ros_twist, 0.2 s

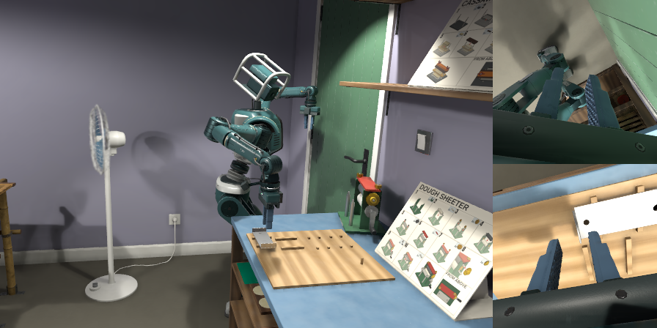R 95 -690 115, -1 -1 -100, -26 97 -1, 32. L 327 357 320, 0 0 -100, 86 -52 -1, 27. Base. Camera 69 -1997 630, -4 97 -23, 100 5 4

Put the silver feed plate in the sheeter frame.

right_twist: {linear: {x: 0.000, y: 0.000, z: 0.000}, angular: {x: 0.00, y: 0.00, z: 0.00}}
right_gripper: {position: 0.032}
left_twist: {linear: {x: 0.000, y: 0.000, z: 0.000}, angular: {x: 0.00, y: 0.00, z: 0.00}}
left_gripper: {position: 0.026}
cmd_vel: {linear: {x: -0.016, y: -0.001}, angular: {z: -0.06}}
